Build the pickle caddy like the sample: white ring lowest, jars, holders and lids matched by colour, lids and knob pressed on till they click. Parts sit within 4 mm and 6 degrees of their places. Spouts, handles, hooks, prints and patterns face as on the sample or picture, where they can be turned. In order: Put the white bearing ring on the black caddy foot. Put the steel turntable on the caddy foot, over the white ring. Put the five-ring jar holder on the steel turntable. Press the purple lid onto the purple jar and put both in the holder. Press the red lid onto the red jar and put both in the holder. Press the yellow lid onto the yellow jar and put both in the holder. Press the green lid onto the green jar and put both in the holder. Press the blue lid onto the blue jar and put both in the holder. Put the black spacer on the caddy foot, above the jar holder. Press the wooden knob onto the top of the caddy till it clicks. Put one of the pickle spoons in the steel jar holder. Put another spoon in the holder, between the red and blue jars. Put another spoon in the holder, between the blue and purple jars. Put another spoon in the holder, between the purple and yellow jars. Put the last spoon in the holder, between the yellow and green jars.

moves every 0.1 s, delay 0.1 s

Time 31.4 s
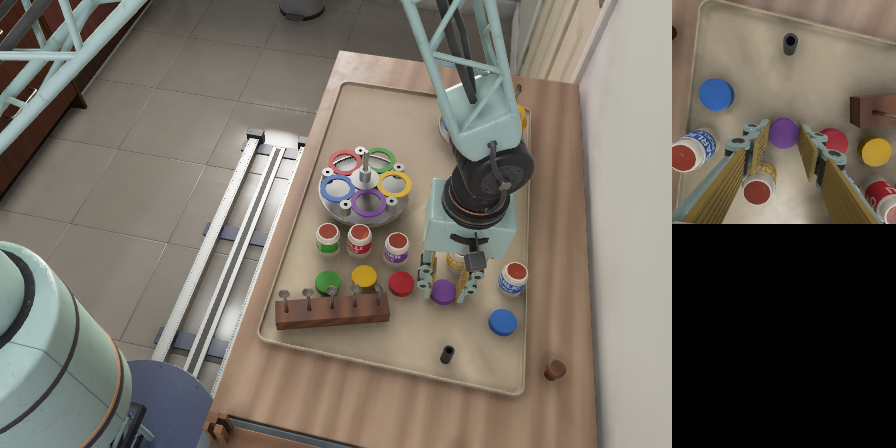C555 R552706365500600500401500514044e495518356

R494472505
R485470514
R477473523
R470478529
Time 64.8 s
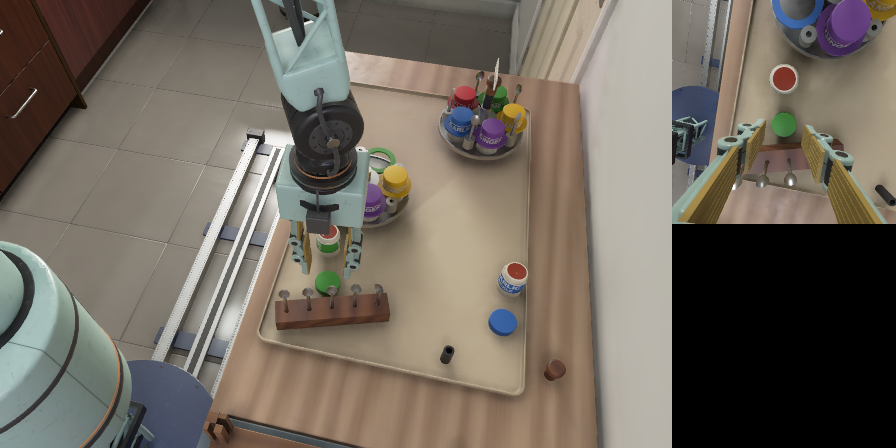C555 R500695370500600500599500486057e470496362

R500529500
R499519500
R499508500
hold
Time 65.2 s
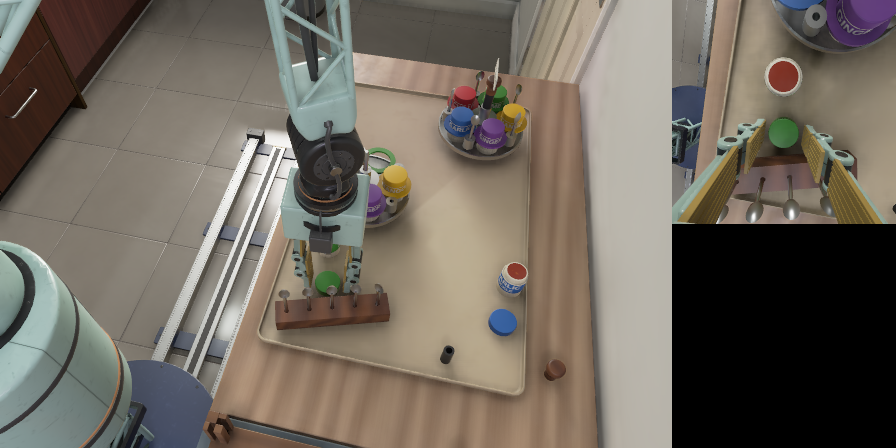C555 R500706370500600500599500486057e480505364

hold
R500500500500500500478
hold
hold
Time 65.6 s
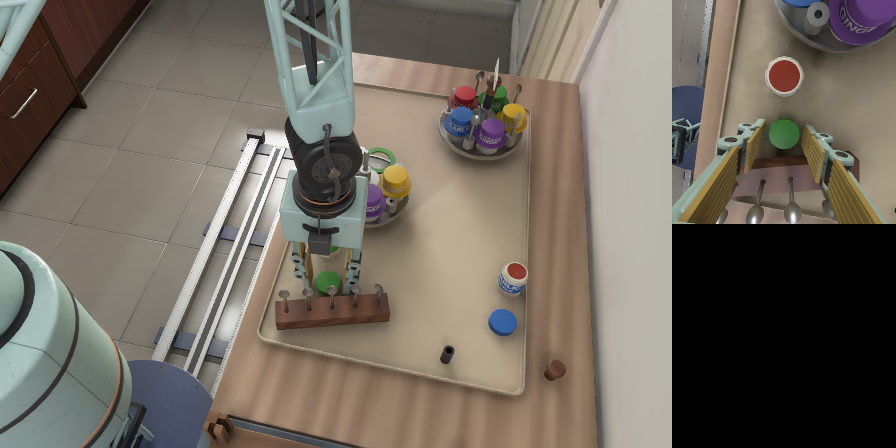C555 R500707370500600500599500486057e481506365

hold
hold
hold
hold
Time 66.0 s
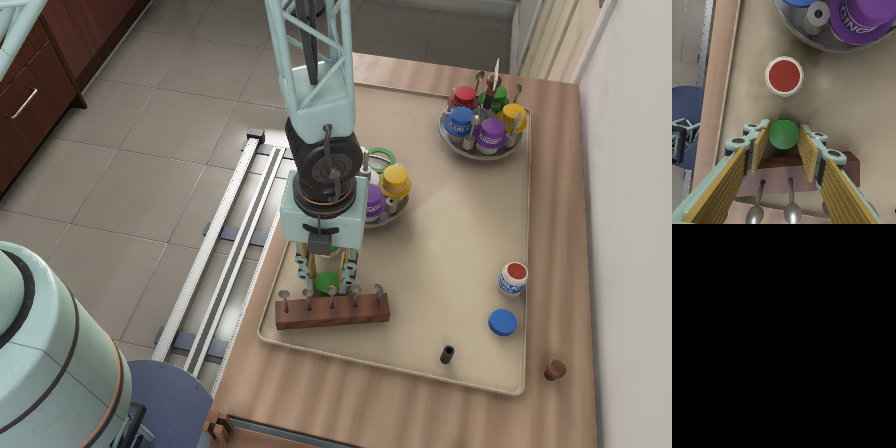C555 R500707370500600500599500486044e481506365

hold
R500493500
R501485500500503500500
R500472502500512500500
R500464506500523500500
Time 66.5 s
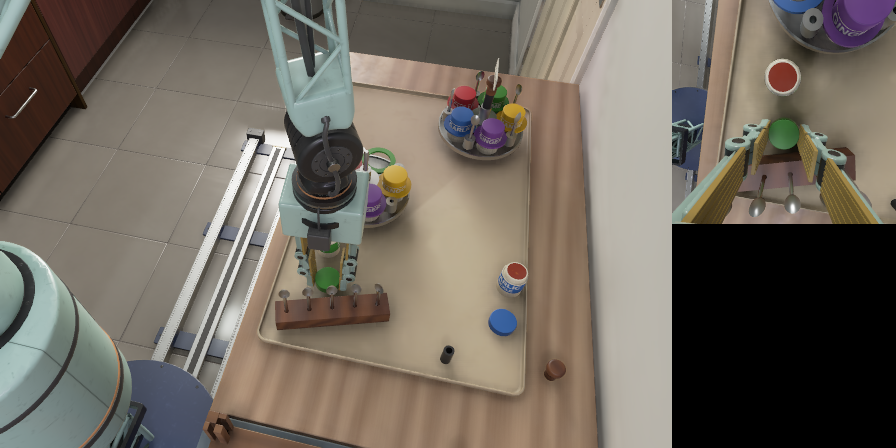C555 R500703370500600500598500482044e478503364

R499464515500530501500
R500472523500533501500
R501484532500534501500
R500494538500533501500
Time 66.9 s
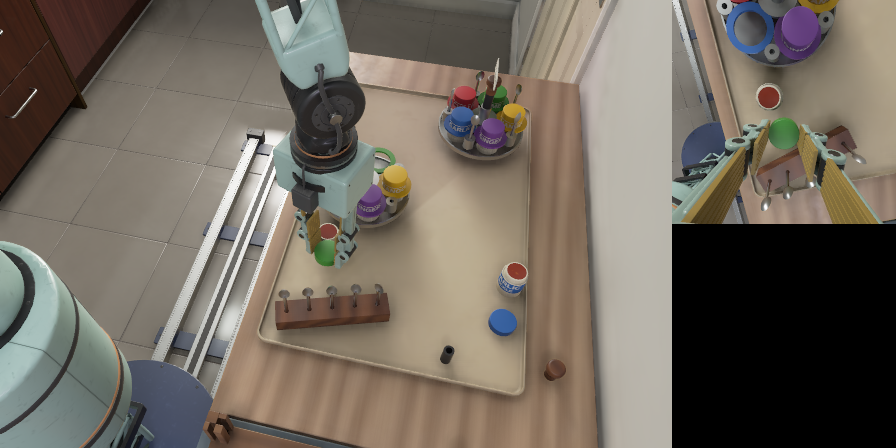C555 R500689377500600499581500442044e465493365

R501502535501525500500
R500506524501514500500
R500505512
R500503504502501500500
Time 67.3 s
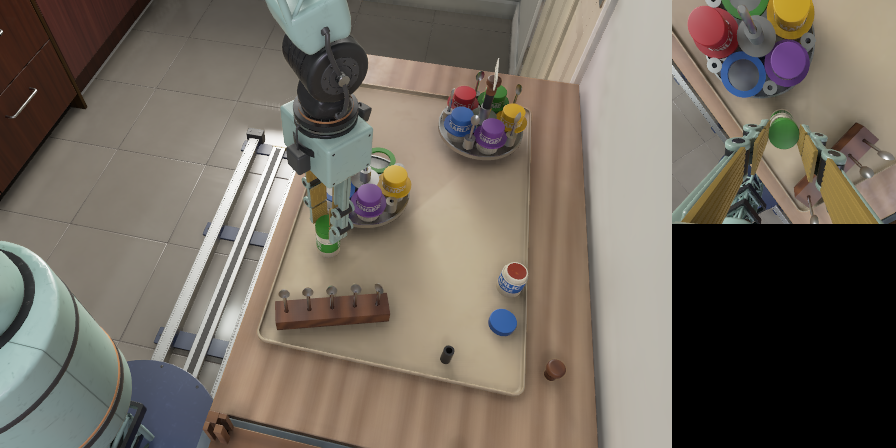C555 R500690389500600498560499420044e463494374

hold
hold
R500501500
R500504500
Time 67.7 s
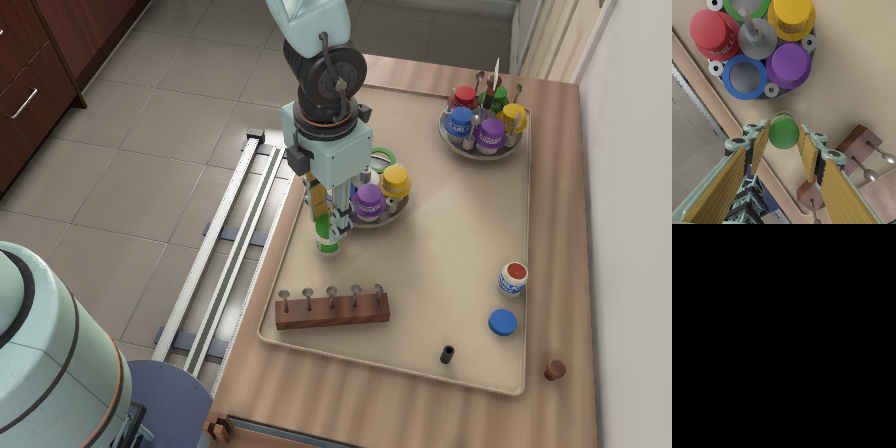C555 R500690389500600500560500420044e463494374

R500507500
R500510500
R500511500
R500513500
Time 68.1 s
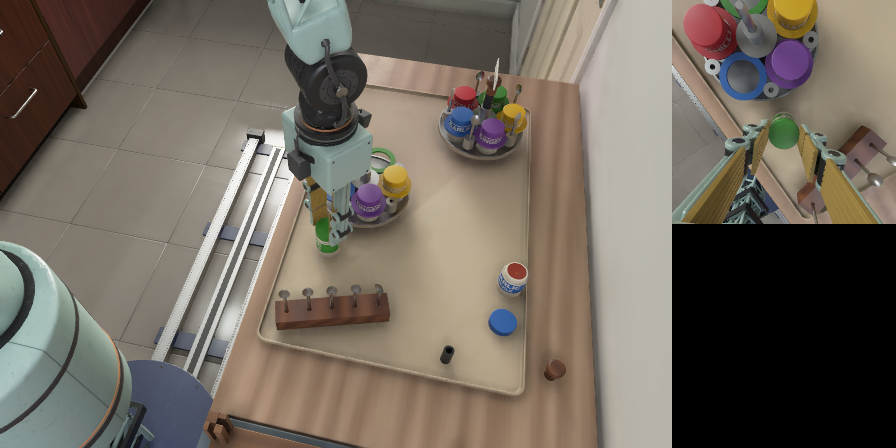C555 R500693389500600500560500420044e466496375

R500513500
R499514500
R500517500
R500518500
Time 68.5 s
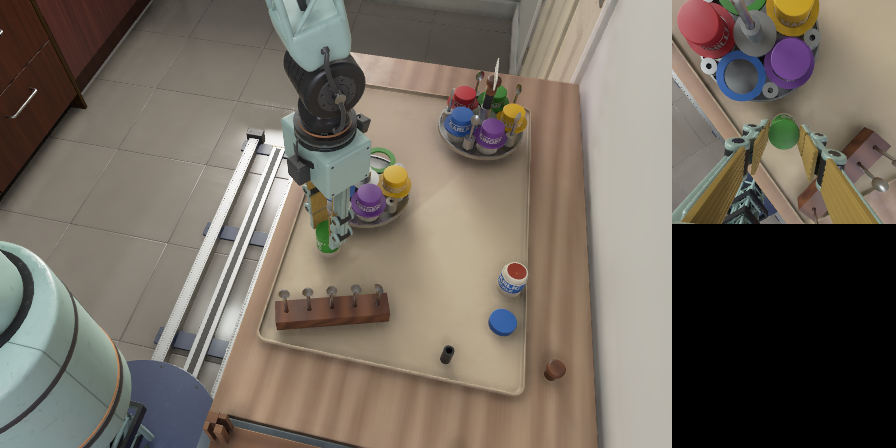C555 R500696389500600500560500420045e468498376

hold
hold
hold
R500505500
R500498500
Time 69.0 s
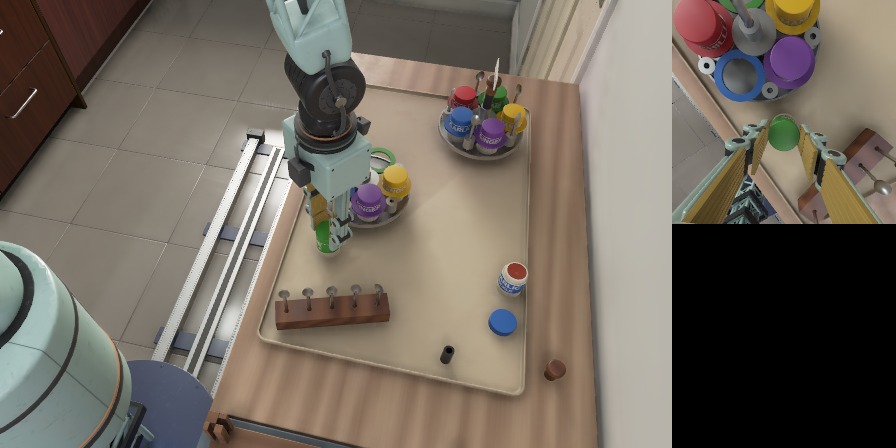C555 R500697389500600500560500420044e469499376

R500491500
R500485500
R499487500
hold
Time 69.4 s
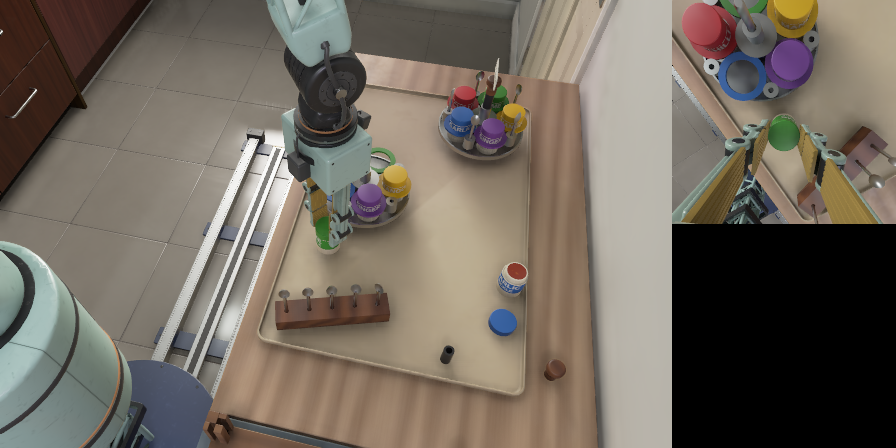C555 R500693389500600500560500420044e466497375

R501499500
R501499500
hold
hold
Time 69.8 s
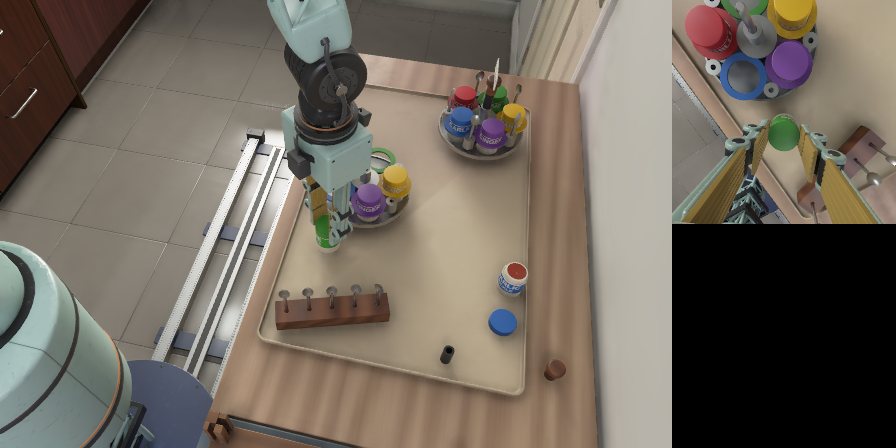C555 R500692389500600500560500420044e465496375

R500493500
R499486502
R493477510500497500500
R488473520500493500500
R484472533500485500500
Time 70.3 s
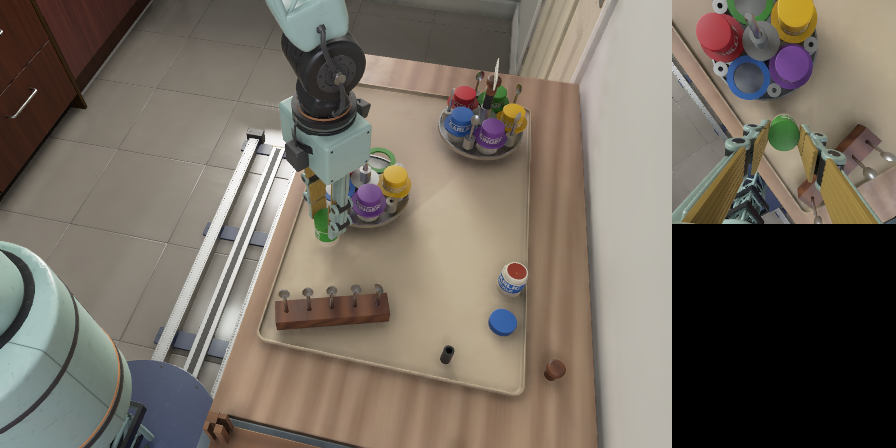C555 R500688390500600500560500420044e460492374

R484476544500477501500
R488480550500471501500
R496481552501468501500
R509482550502467501500
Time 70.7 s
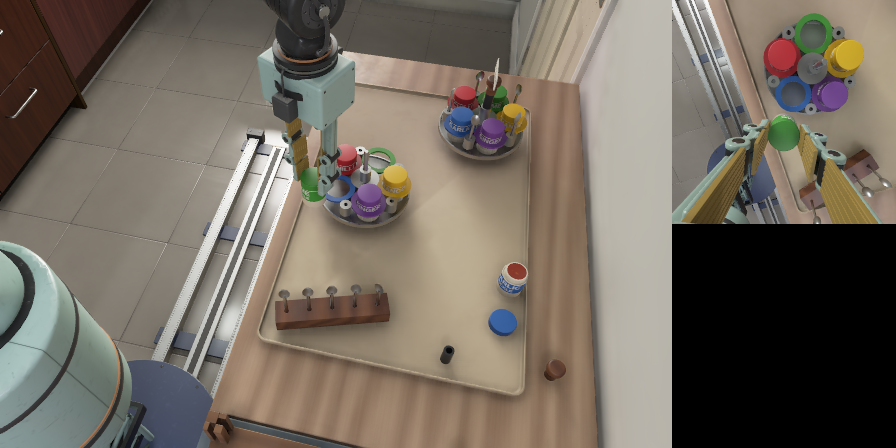C555 R493676408501600498582498442044e447486381

R522484547502467502500
R535488539502467501500
R545493530502468500500
R551500519502472500500
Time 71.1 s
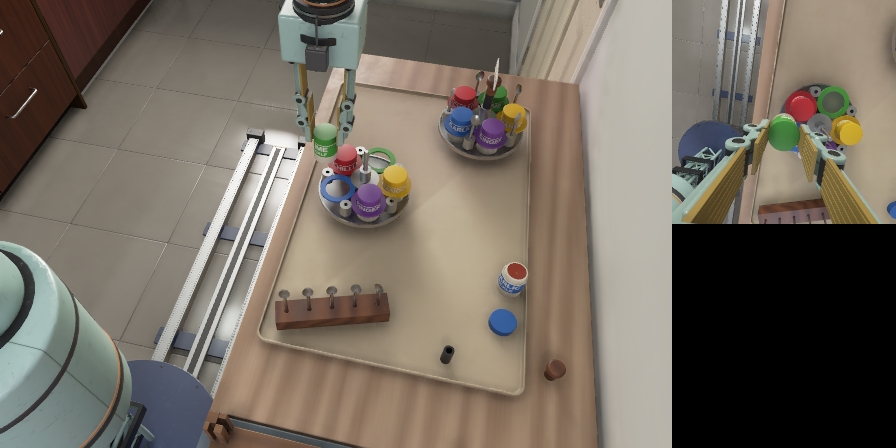C555 R499670425499600498598500481044e446489388

R553506511502477499500
R543514505502485498500
R529520501501492497500
R515521499
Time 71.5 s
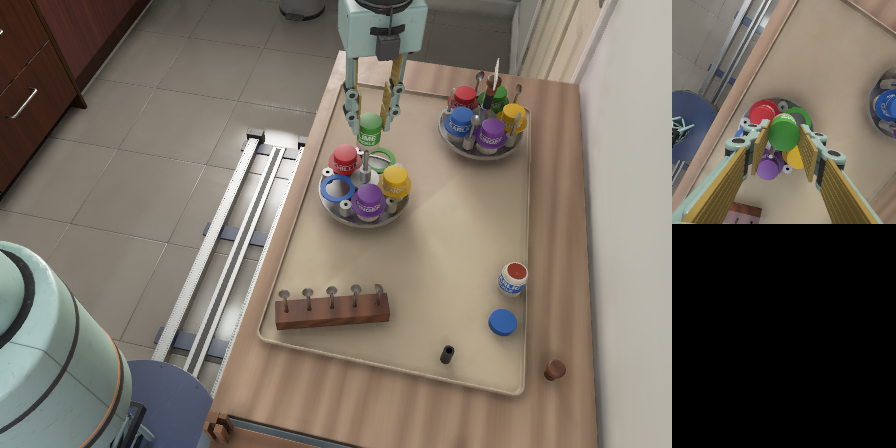C555 R520670432497600499598503519044e459497391

R505517499
R500509499
hold
hold
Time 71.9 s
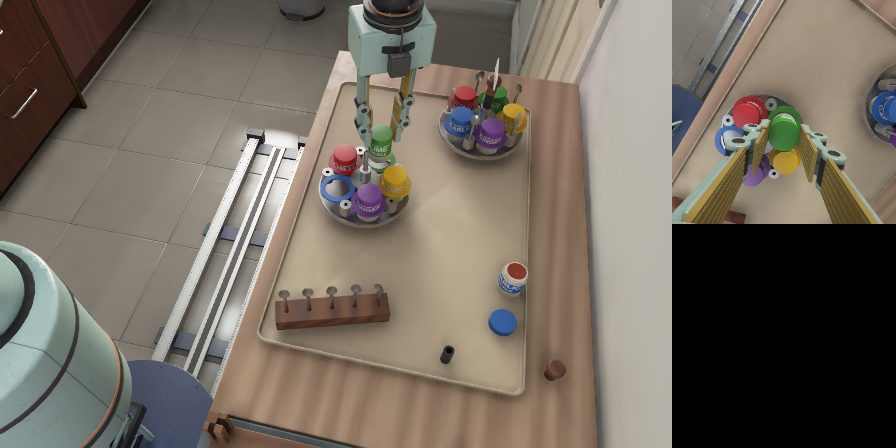C555 R525678432500600500597500523044e463501393

hold
R500504500
R500508500500499500500
R500512500
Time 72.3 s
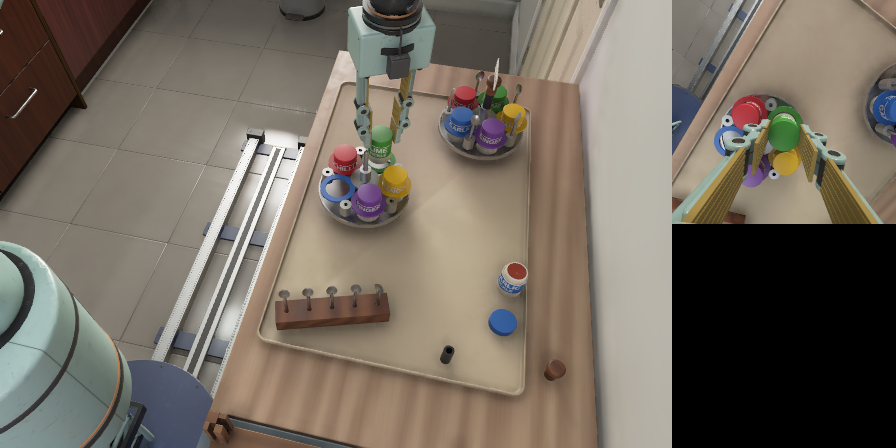C555 R525679432500600500597500523044e463501393

R500513499
R500516500
R500518500
R500516500
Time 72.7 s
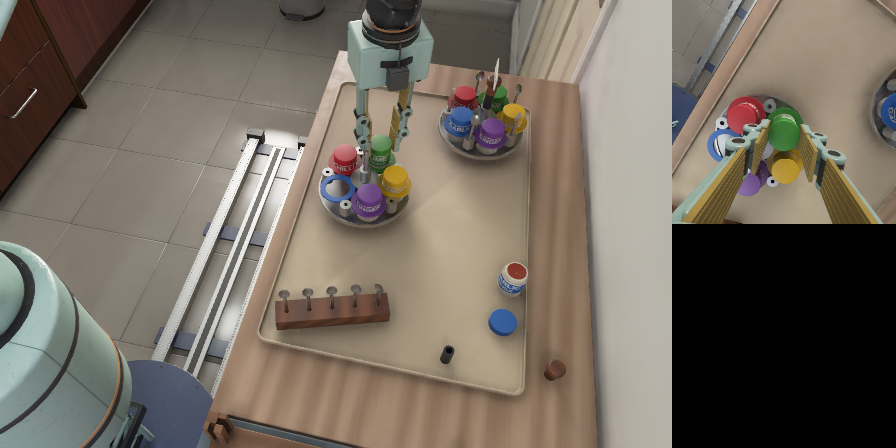C555 R525684432500600500597500524044e466505395

R500510500
R500504500
hold
hold
